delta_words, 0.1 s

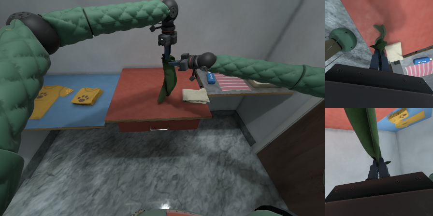R 51 336 693, -79 29 55, -57 -1 -82, 5. L 29 303 701, 1 100 0, 57 -1 82, 5. Base. Head -3 45. Camera 810, 0 72 70, 100 0 0

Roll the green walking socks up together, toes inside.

R right 1 up 1 away 1 tipaway 0 close 5 L down 1 tipaway 0 open 1 B500500500
